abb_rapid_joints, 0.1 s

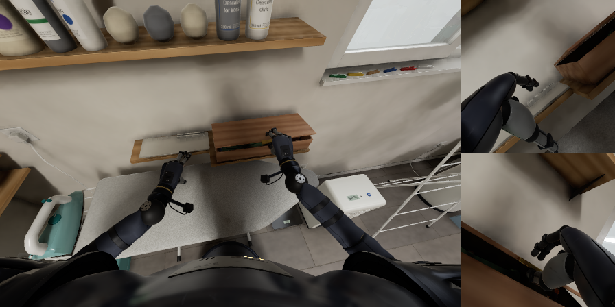R joints 1 33 -30 111 -62 -25 90, 561 -167 1097, 82 16 -56, 55 10 83, 23, tips 15 28 125, 23 66 125, 7 66 125, -10 41 65, -21 39 59. L joints -15 43 -30 125 -45 -36 76, 449 187 1041, 63 -10 -77, -76 13 -64, 96, tips 15 12 123, 24 -106 124, 6 -106 125, -10 -41 66, -21 -39 60. Torso joints 901. Base. Head 0 54. Camera 123 0 1602, 58 0 -81, 0 -100 0
T_ROB_R: MoveAbsJ [0.7,33.3,-30.2,111.0,-62.5,-25.4,90.0], vmax, fine, tool0;
T_ROB_R: g_MoveTo 22.8;
T_ROB_R: Set_thumb [15.4,27.9,124.8];
T_ROB_R: Set_index [23.3,65.5,125.3];
T_ROB_R: Set_middle [6.6,65.8,125.1];
T_ROB_R: Set_ring [-9.7,40.6,65.5];
T_ROB_R: Set_little [-21.5,39.4,59.4];
T_ROB_L: MoveAbsJ [-15.2,43.4,-30.5,125.5,-45.5,-36.2,76.5], vmax, fine, tool0;
T_ROB_L: g_MoveTo 96.0;
T_ROB_L: Set_thumb [14.6,11.8,123.1];
T_ROB_L: Set_index [24.0,-105.8,124.2];
T_ROB_L: Set_middle [6.5,-106.0,125.2];
T_ROB_L: Set_ring [-10.2,-40.5,66.0];
T_ROB_L: Set_little [-21.5,-38.9,59.8];
Set_torso [900.6];
Set_base [0.0,0.0,0.0];
Set_head [0.0,54.4];

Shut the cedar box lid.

T_ROB_R: MoveAbsJ [0.6,33.2,-30.0,110.8,-62.9,-25.2,90.3], vmax, fine, tool0;
T_ROB_R: g_MoveTo 21.7;
T_ROB_R: Set_thumb [14.9,28.6,124.2];
T_ROB_R: Set_index [23.4,65.5,125.2];
T_ROB_R: Set_middle [6.6,65.2,125.1];
T_ROB_R: Set_ring [-9.7,40.6,65.6];
T_ROB_R: Set_little [-21.2,39.5,59.2];
T_ROB_L: Set_thumb [14.7,11.2,123.0];
T_ROB_L: Set_index [24.0,-105.9,124.8];
T_ROB_L: Set_middle [6.4,-106.2,125.2];
T_ROB_L: Set_ring [-10.3,-40.5,66.2];
T_ROB_L: Set_little [-21.2,-38.9,59.8];
